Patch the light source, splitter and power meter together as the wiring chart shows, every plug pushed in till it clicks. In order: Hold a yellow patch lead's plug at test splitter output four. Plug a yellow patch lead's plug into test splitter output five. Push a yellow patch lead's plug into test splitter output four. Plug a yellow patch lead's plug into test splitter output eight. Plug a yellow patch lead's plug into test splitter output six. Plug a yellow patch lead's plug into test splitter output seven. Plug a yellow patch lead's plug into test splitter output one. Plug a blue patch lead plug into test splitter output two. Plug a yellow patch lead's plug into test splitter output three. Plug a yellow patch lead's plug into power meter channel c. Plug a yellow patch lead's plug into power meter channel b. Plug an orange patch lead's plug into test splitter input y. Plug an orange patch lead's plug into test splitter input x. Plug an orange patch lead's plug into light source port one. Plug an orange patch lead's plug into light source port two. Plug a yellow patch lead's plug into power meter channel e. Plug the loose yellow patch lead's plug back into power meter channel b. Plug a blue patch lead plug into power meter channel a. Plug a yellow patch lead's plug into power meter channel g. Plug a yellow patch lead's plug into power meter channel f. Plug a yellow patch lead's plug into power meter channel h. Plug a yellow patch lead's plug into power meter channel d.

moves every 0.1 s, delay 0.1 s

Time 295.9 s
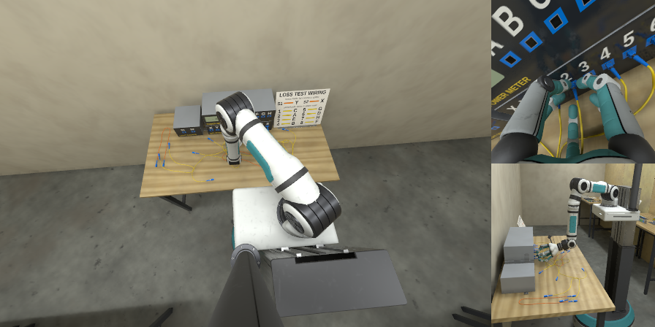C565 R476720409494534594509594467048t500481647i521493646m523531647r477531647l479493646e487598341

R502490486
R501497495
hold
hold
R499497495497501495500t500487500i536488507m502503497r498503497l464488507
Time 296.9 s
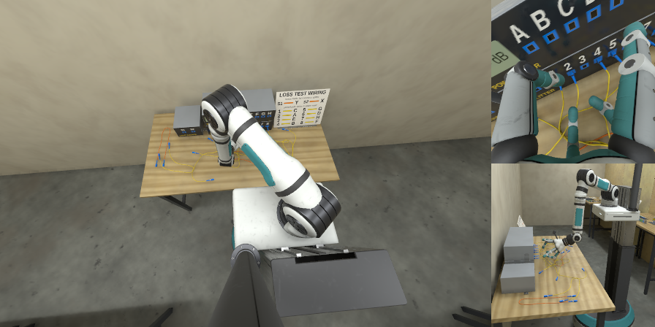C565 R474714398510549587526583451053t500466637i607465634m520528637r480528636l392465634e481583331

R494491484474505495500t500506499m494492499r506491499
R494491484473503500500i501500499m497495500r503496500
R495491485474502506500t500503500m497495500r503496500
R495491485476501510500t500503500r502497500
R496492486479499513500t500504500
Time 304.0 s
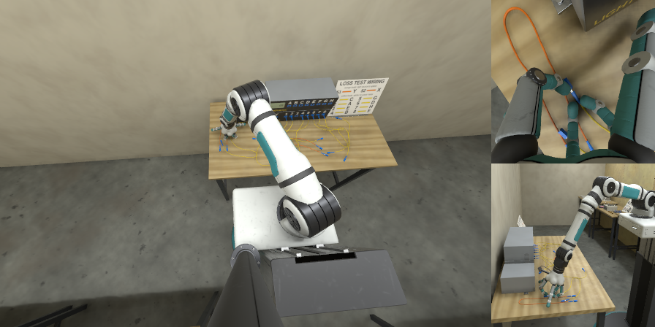C565 R467736419494595530518531407023t500480633i613463629m512515633r489515632l390465632e499594347

hold
Rt500503500m498498500r501499501l497499497
Rt500505500m497497500r502497501
Rt500505500m497497500
Rt500501500m499500500r500501500
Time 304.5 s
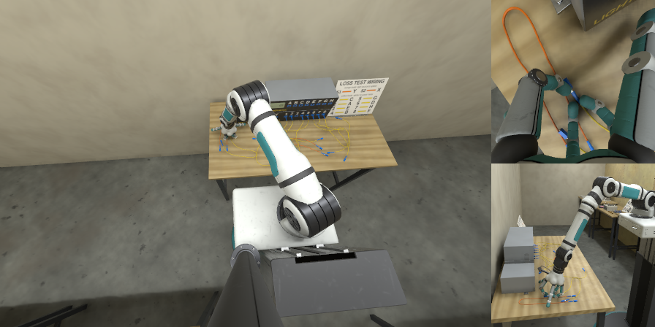C565 R467736419494595530518530406019t500483633i613463629m511514633r490514632l390465632e499594347

Rt500502499i498500501m498498499r501498499l498499498
Rt500504497i495502505m497497498r502497498l501500501
Ri492503507l505501504
Ri493502506r502498499l506502505
Ri494502505m499498499r502498499l506502505
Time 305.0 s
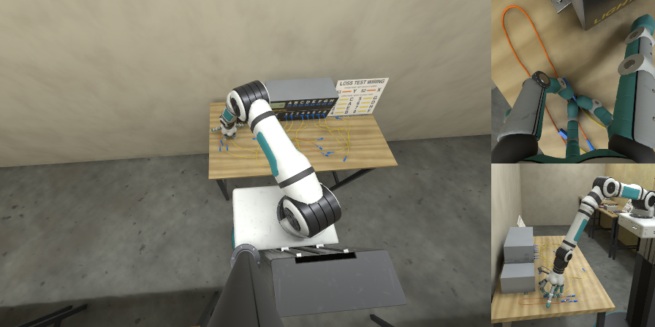C565 R467736419494595530518530406011t500488630i608465634m508511631r491511631l392465634e499594347

Ri495502504l505502504
hold
Rt500501500m498499499
Ri499500501l502500501
hold
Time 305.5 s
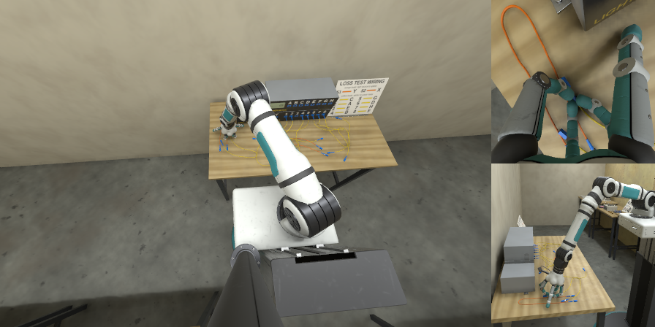C565 R467736419494595530518530406009t500489630i601468640m508509631r491510631l399467639e499594347

Rr502499499
R501498500r502499500l502501501
R501494500t500500501
R502485499l502501501
R502468499i501500499l502501501
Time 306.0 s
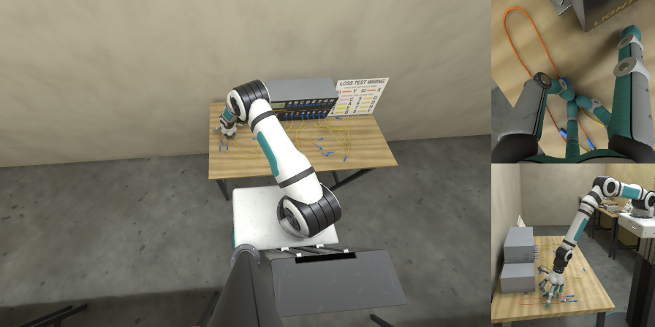C565 R467735419494595530518530407008t500490630i600468640m508509631r492509631l403468641e499593347

R501462499i502499498m499500500r502500500
R501477499t500499501l499500499
R501494499r501501500l496499497
Rt500498501m499500500l493498496
Rt500499501i503499498l493497495
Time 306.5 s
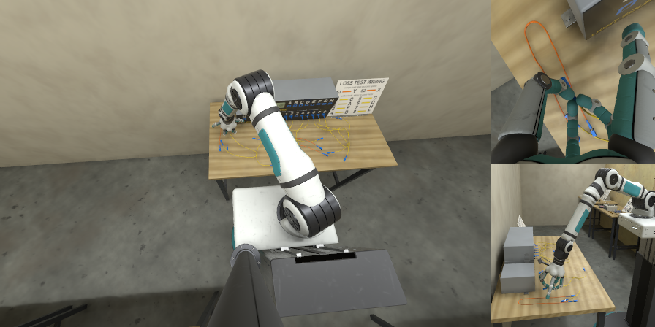C565 R467724419494595530518531407009t500489631i602467638m508510632r492510632l402468640e500584345

Rt500499501i504499497r501500500l493498495
Rl497499497
Ri490504507m499500500l512504508
Rl513504508
Ri487504508l514504508
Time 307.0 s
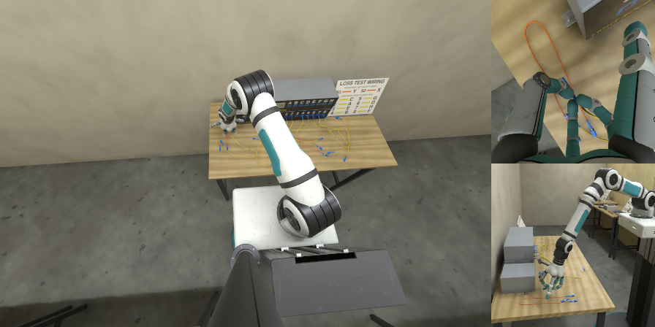C565 R467724419494595530518531407010t500488632i600468639m508510632r492510632l401468640e500584344

Ri486504507l514504507
Ri486504507l514505506
Ri486505506l514505505
Ri485505505l515505505
Ri485505504l515505504
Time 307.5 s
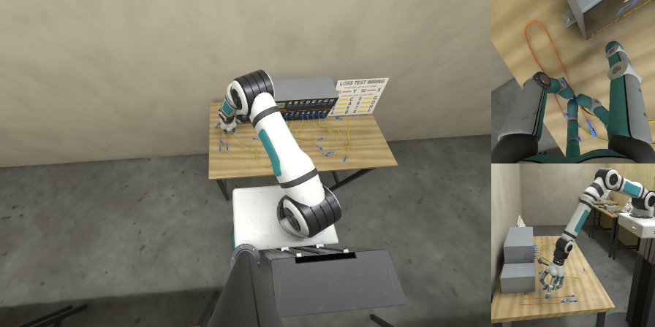C565 R467724419494595530518531407010t500488632i580474650m508510632r492510632l422475650e500584344

Ri485505503l515505503
Ri485505503l515505502
hold
hold
Ri506498498l494498498
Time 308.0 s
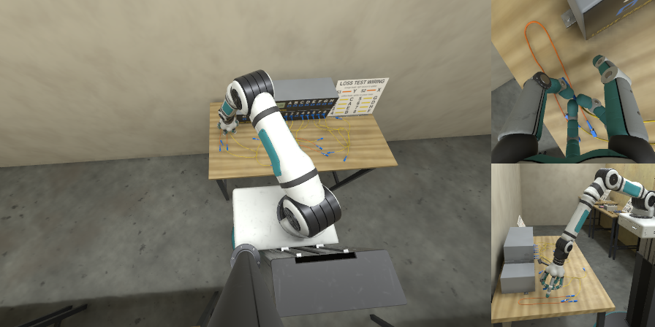C565 R467724419494595530518531407010t500488632i559481655m508510632r492510632l443481654e500584344

Ri486504500l515505500
Ri485505500l515505500
Ri485505500l515505499
Ri485505499l515505498
Ri485505498l515505497
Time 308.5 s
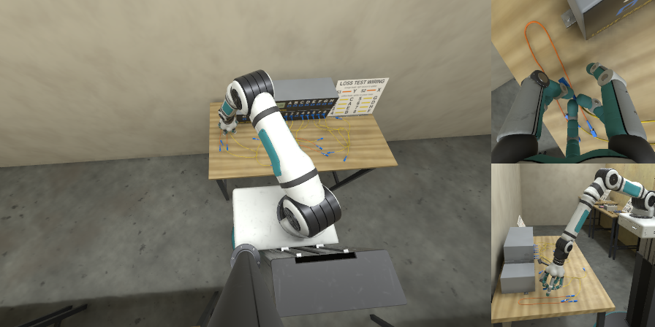C565 R467724419494595530518531407010t500488632i545485654m508510633r492510632l457486653e500584344

Ri485505497l514504497
Ri485505496l513504497
hold
hold
Rt500496508i492503499l506502500
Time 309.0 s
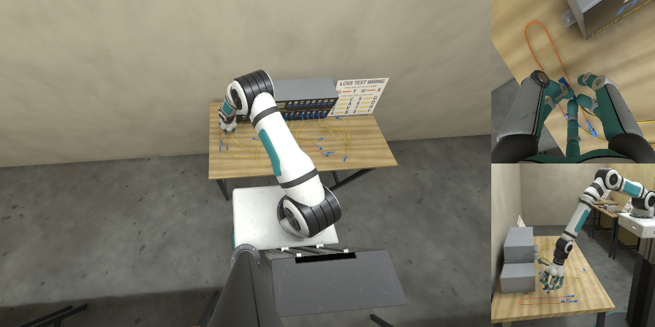C565 R467724419494595530518531407010t500488632i524492650m508510633r492510632l476492649e500584344

Ri494502500l506502500
Rt500496507i493502499l506502500
Rt500494507i491503498l506502500
Rt500492508i491503497l507502499
Rt500490507i492502497l509503497
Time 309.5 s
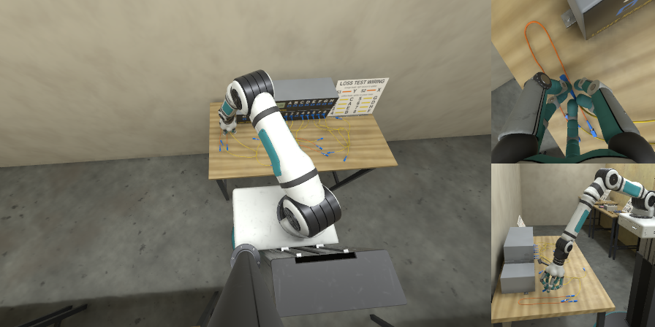C565 R467724419494595530518531407014t500482643i514496649m508510632r492510632l484495650e500584344

Rt500491505
Rt500497501l505502498
Rt500501499i497501499l506502498
Rt500503498i496501498l508503497
Ri495502498l510503495
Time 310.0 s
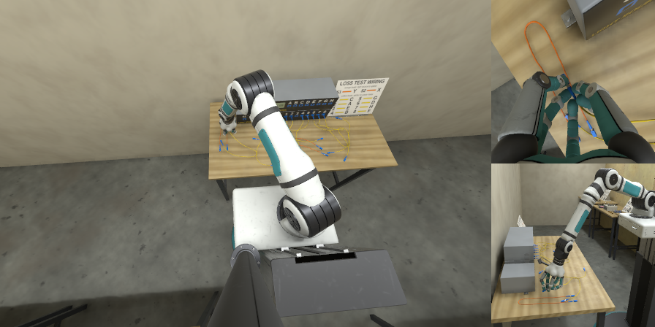C565 R467724419494595530518531407019t500474647i509497647m508510633r492510632l490497648e500584344

Ri493502497l511503494
Ri489502494m505506502r504495500l509503494
Ri487502492m504506501r500501503l510503494
Rm506510506r499501503
Rm505509506r497503505
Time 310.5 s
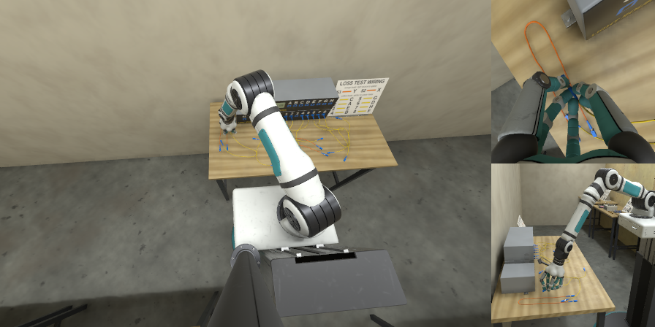C565 R467724419494595530518531407021t500476647i509499647m512515634r493510634l492498647e500584344

Rt500501500i488501493m504505505r497504505l511502494
Rt500501499m503503503r497504504
Ri489501494r497504504
hold
hold
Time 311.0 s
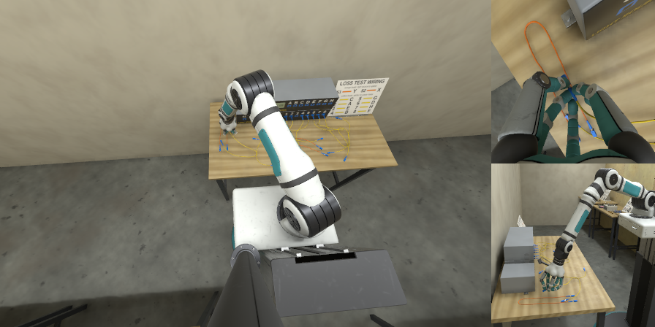C565 R467724419494595530518531407031t500477646i508499647m517522640r489515641l492499647e500584344

hold
Rt500507501r499502503
hold
Rr499502503
Rt500507500r498502503
Rt500508499l511500494
